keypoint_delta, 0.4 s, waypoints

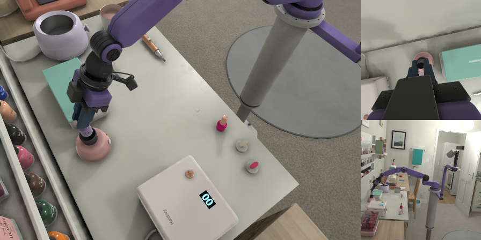R -209 537 314, -40 87 -27, -55 0 84, 18. Camera 695, 6 86 51, 100 -7 0

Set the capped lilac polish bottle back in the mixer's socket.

R500502500489499513508498484
